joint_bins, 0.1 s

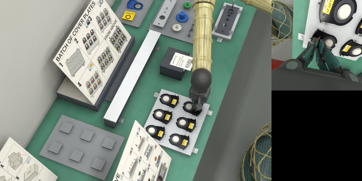R joints 100 37 73 122 93 83 17, 584 -76 47, -5 -11 -99, 91 -42 0, 8. Torso joints 579. Base. Camera 828 912 1716, 2 -54 -84, -100 3 -4

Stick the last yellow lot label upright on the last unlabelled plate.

128 128 128 129 128 128 129 20 128 128 128 128
